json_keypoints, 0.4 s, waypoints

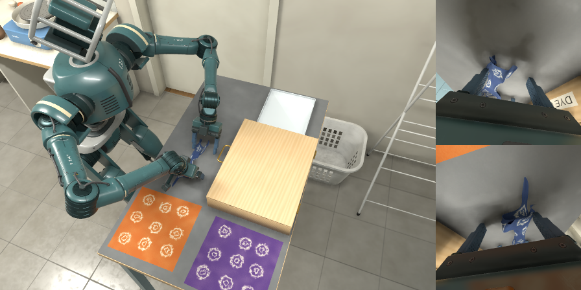R 410 -82 15, -1 41 -91, -100 -1 1, 100. L 418 47 16, 1 -45 -89, 100 4 -1, 81. Base. Camera 827 -661 1091, -27 55 -79, 92 38 -5
{"right": {"points": [411.7, -132.0, 124.6, 470.2, -81.5, 14.9, 349.8, -83.2, 15.9]}, "left": {"points": [417.3, 101.1, 122.8, 468.8, 49.1, 15.1, 367.7, 44.8, 16.3]}, "base": [0.0, 0.0, 0.000]}

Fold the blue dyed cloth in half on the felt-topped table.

{"right": {"points": [412.5, -129.1, 101.9, 473.1, -81.7, -9.7, 347.0, -83.0, -7.5]}, "left": {"points": [417.8, 93.0, 97.7, 469.8, 47.0, -12.6, 368.3, 43.3, -12.0]}, "base": [0.5, 0.0, 0.000]}
